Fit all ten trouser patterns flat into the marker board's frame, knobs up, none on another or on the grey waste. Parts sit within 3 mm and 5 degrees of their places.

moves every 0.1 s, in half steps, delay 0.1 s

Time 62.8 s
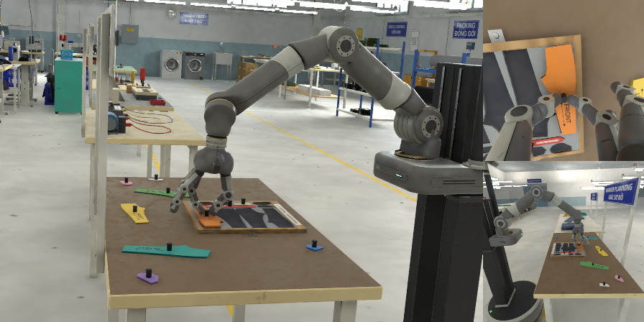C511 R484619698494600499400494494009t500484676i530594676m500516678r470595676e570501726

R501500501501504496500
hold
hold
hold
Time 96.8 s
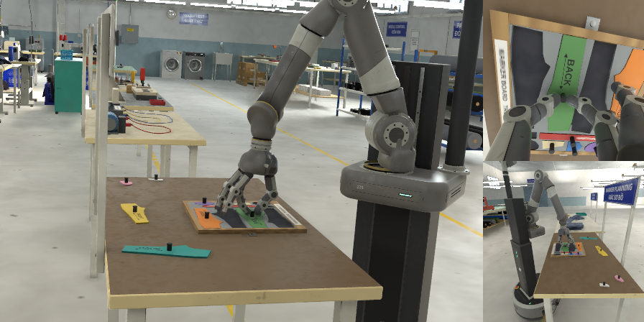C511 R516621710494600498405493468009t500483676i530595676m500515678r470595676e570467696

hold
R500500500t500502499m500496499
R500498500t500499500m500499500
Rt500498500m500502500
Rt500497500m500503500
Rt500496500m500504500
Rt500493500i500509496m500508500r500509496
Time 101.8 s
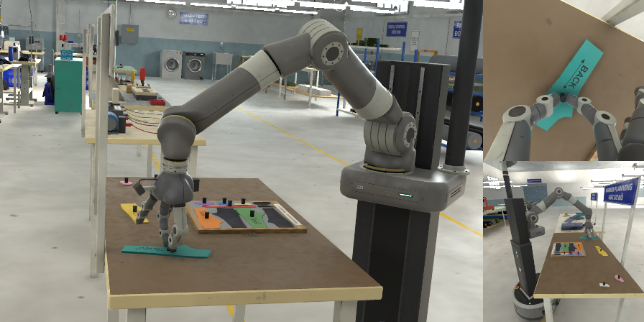C511 R464623629497600506450493587009t500482676i530621660m500515678r470622660e548501643

R500494500i500492506r500492506
R500484500i500492506r500492506
R501464501t500506498i500492505r500492506
R504450504500498500500i500492505r500492505
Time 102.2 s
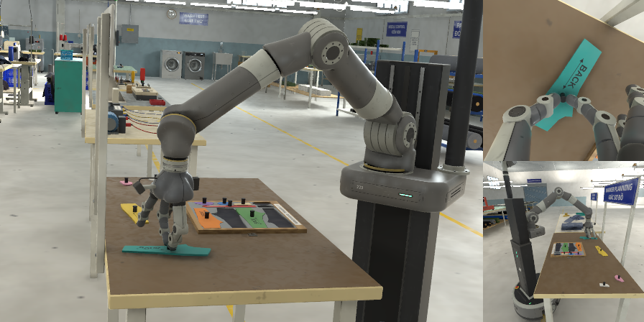C511 R464620629497600506450493586009t500482676i530612667m500515678r470613667e549499643

R509448517500488500500i500492505r500493504
R517458537500476500500i500492505r500497502
R528476563500458500500i500492504r500495503
R539490586501442499500i500493504r500495503
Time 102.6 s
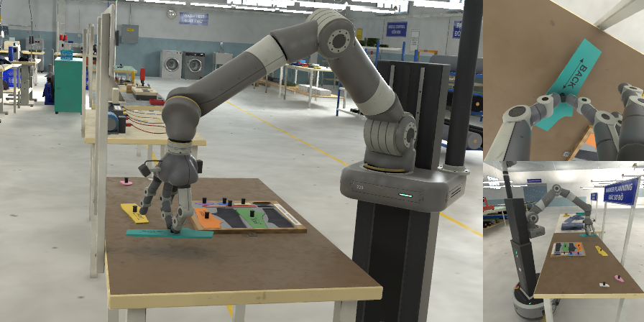C511 R467610635495600505439493579009t500482676i530602673m500514678r470606671e554489651

R547496598501434499500i500494503r500497502
R549498604500430500500r500498501
R549498607500430500500
R549498607501430499500r500500499
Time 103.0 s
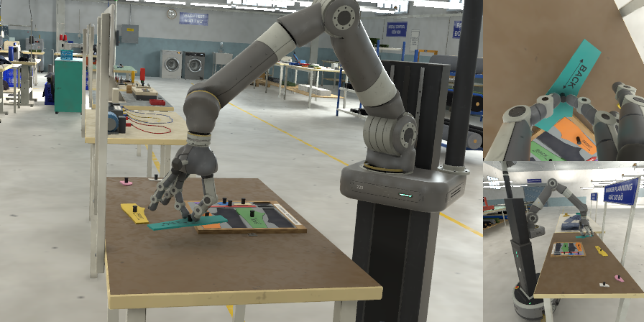C511 R477610657493600502408492537009t500482676i530596676m500514678r470602674e559477668

R549500607501428499500i500499500r500499500
R549500607500428497500r500498501
R549500604500432497500r500495502
R547500601501434499500
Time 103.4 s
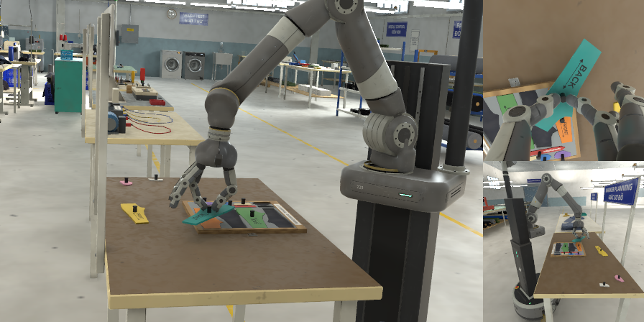C511 R488610681493600498402493483009t500482676i530594676m500514678r470600674e564471685

R545502597501434499500
R542506591501438499500r500498501
R532514570500452500500
R520524545500468500500
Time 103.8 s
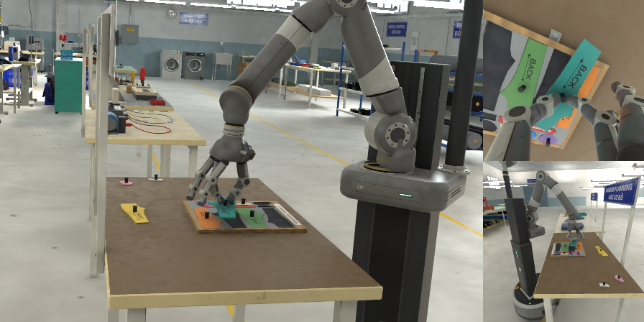C511 R498611702494600496421493439009t500482676i530594676m500514678r470596676e568468697

R512528522501484499500
R504526507
R500518503
R500510500
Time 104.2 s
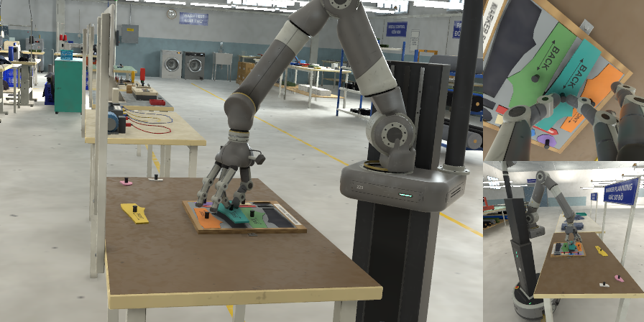C511 R500617706495600495428493431009t500482676i530594676m500514678r470595676e564470698

hold
hold
hold
R500504500497502503500
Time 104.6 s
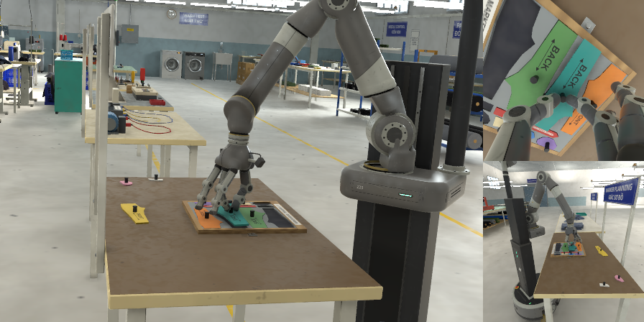C511 R500618706495600495428493431009t500482676i530594676m500514678r470595676e563471698

R500508500496506504500
R501508501
R500506500
R501508499
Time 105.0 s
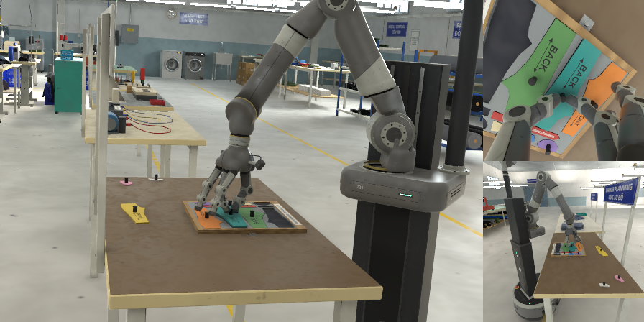C511 R500619706493600494426491433009t500482676i530594676m500514678r470595676e563471699

R500508500
R500506500
hold
hold
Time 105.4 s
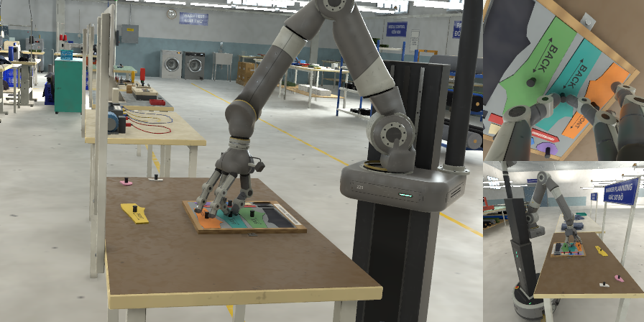C511 R500621706493600494426491433010t500482676i530594676m500516678r470595676e562471700

Rt500505499m500493498
Rt500502499m500498499
Rt500499500m500501500
Rt500498500m500502500
Rt500496500m500503500
Rt500495500m500504500
R500496500t500488500i500514492m500512500r500515492
R500488500t500490500i500520489r500519489
R500472500i500520488r500519489
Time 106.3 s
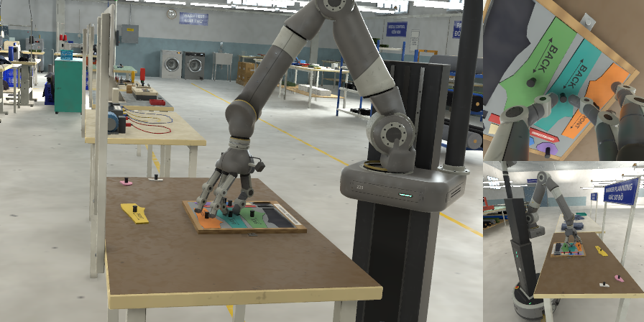C511 R500620706493600494426491433025t500474676i530600673m500523678r470602673e563471700

R500456500i500514490r500516489
R501448501i500512491r500512491
R501450501
R500466500i500506495r500504496
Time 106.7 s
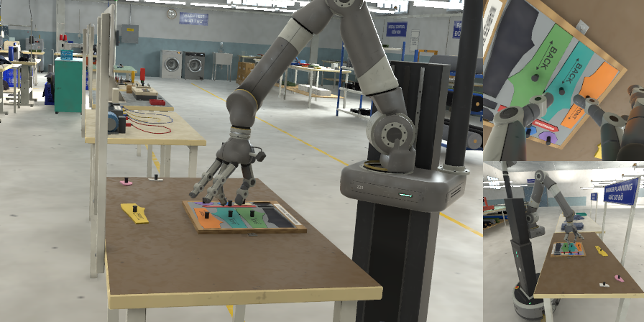C511 R500610706493600494426490433036t500469676i530621660m500529678r470621660e571467698

R499484499r500503497
Ri500501499r500503497
Rr500505496
R500498500
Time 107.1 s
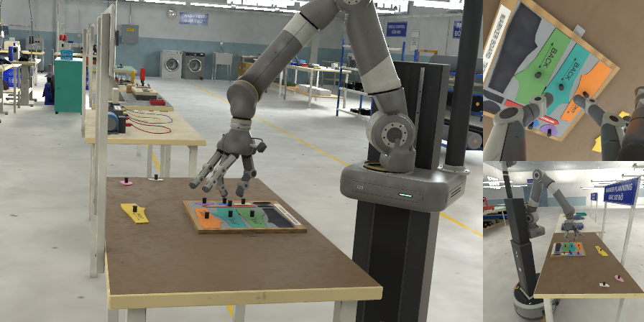C511 R500607706493600494426490433036t500469676i530624657m500529678r470621660e572467698

Rr500503497
R500500500
B500500506
B500500517
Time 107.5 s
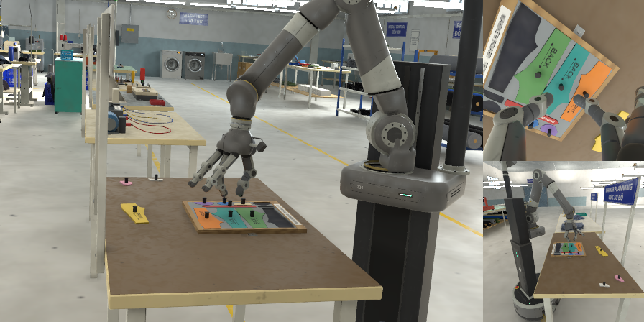C511 R500607706493600494426491433036t500469676i530625657m500529678r470625657e572467698

B500500530
R500500497 B500500541
B500500551
B500500560
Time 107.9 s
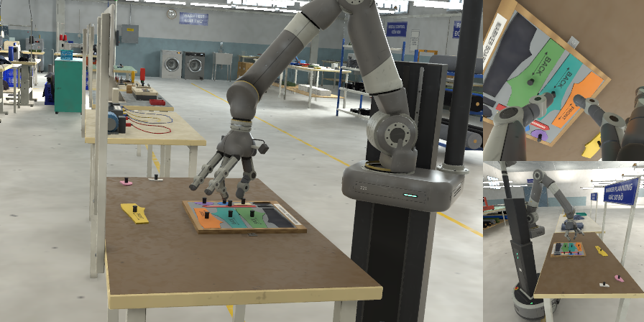C511 R501607694494600493433490426036t500469676i530625657m500529678r470625657e574467693

B500500567
B500500572
R501500499500498500500 B500500574
B500500575
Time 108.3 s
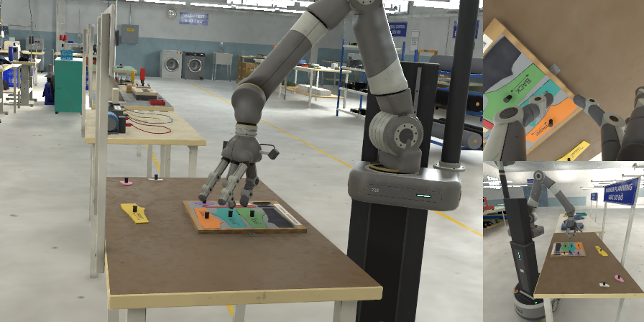C511 R507607670495600492451491414036t500469676i530625657m500529678r470625657e578467684

B500500574
B500500571
B501500565
B501500558
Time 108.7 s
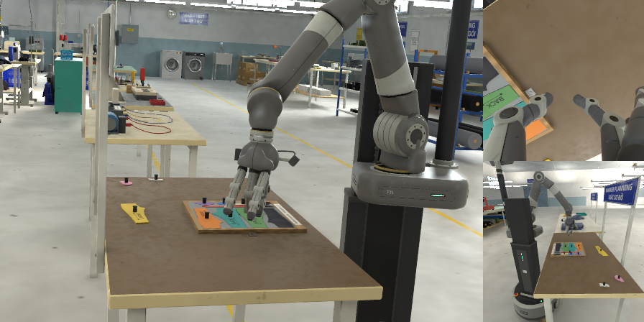C511 R518607647498600491472491404036t500469676i530625657m500529678r470625657e584467677

B500500550
R499500501 B500500539
B500500528
R499500501 B500500516
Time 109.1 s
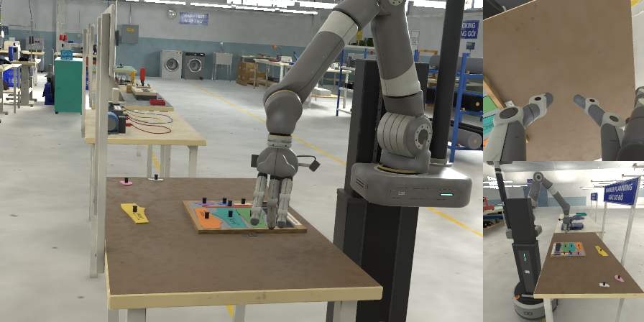C511 R528607633499600491486491401036t500469676i530625657m500529678r470625657e589467673

R499500501500502500500 B498500505
B493500500
B485500499
R500498503 B475500499
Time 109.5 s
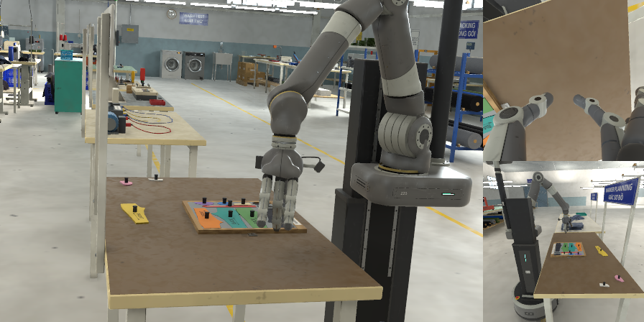C511 R529607635499600491487491401036t500469676i530625657m500529678r470625657e588467676

B466500499
B458500499
B451500499
B445500499
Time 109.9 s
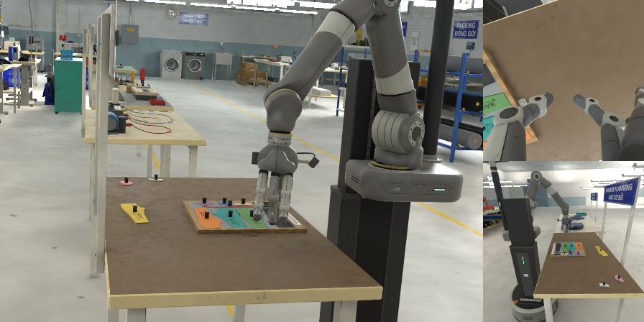C511 R526607651499600491487491401036t500469676i530625657m500529678r470625657e586467694

B441500499
B436500500
B433500500
B432500500
